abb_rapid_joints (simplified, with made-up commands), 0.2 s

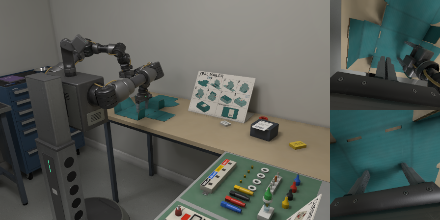R joints 100 7 -109 80 -67 15 75, 570 -40 870, 0 13 -99, -100 -1 0, 84. L joints 118 11 -110 82 -71 32 -12, 575 81 1016, 0 -14 -99, 8 -99 14, 3. Torso joints 661. Base. Camera -850 -1338 1607, 74 57 -37, 60 -80 -3
T_ROB_R: MoveAbsJ [100.2,6.6,-108.6,79.7,-67.0,15.4,74.7], v10, fine, tool0;
T_ROB_R: g_MoveTo 84.4;
T_ROB_L: MoveAbsJ [117.5,10.7,-110.3,81.5,-71.0,31.5,-12.5], v10, fine, tool0;
T_ROB_L: g_MoveTo 3.0;
Set_torso [661.0];
Set_base [0.0,0.0,0.0];

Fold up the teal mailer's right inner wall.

T_ROB_R: MoveAbsJ [104.6,8.7,-108.3,82.3,-68.1,18.9,70.8], v200, fine, tool0;
T_ROB_R: g_MoveTo 43.9;
T_ROB_L: MoveAbsJ [116.4,9.9,-110.2,82.9,-69.5,29.8,7.1], v100, fine, tool0;
T_ROB_L: g_MoveTo 43.0;
Set_torso [660.1];
Set_base [0.1,0.0,0.0];
